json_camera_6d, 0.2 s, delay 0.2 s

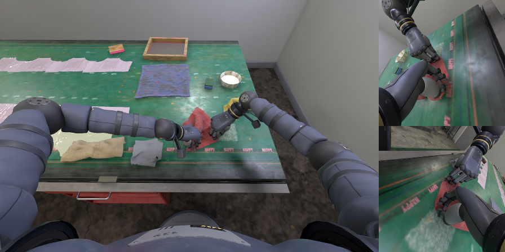R 137 48 742, -3 58 81, -94 26 -22, 1, tips 17 43 121, 24 63 126, 6 55 123, -10 43 56, -22 41 51. L 15 89 700, 3 56 83, -89 40 -24, 0, tips 17 -40 123, 25 -55 126, 7 -53 125, -10 -43 56, -22 -42 51. Base. Head 0 55. Camera 1499, 0 -57 -82
{"right": {"position": [0.137, 0.048, 0.742], "rotation": [0.338, 0.772, -0.538, -0.941, 0.262, -0.215], "gripper": 0.001, "thumb": [0.017, 0.043, 0.121], "index": [0.024, 0.063, 0.126], "middle": [0.006, 0.055, 0.123], "ring": [-0.010, 0.043, 0.056], "little": [-0.022, 0.041, 0.051]}, "left": {"position": [0.015, 0.089, 0.700], "rotation": [0.460, 0.728, -0.509, -0.887, 0.395, -0.237], "gripper": 0.000, "thumb": [0.017, -0.040, 0.123], "index": [0.025, -0.055, 0.126], "middle": [0.007, -0.053, 0.125], "ring": [-0.010, -0.043, 0.056], "little": [-0.022, -0.042, 0.051]}, "base": [0.000, 0.000, 0.000], "head": [0.001, 0.960]}

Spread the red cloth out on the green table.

{"right": {"position": [0.144, 0.050, 0.747], "rotation": [0.338, 0.770, -0.541, -0.941, 0.269, -0.204], "gripper": 0.006, "thumb": [0.015, 0.036, 0.123], "index": [0.023, 0.056, 0.125], "middle": [0.006, 0.056, 0.124], "ring": [-0.010, 0.042, 0.060], "little": [-0.021, 0.040, 0.054]}, "left": {"position": [0.020, 0.088, 0.704], "rotation": [0.461, 0.727, -0.509, -0.887, 0.395, -0.240], "gripper": 0.000, "thumb": [0.017, -0.056, 0.116], "index": [0.021, -0.043, 0.121], "middle": [0.006, -0.044, 0.120], "ring": [-0.010, -0.043, 0.056], "little": [-0.022, -0.042, 0.051]}, "base": [0.000, 0.000, 0.000], "head": [0.000, 0.960]}
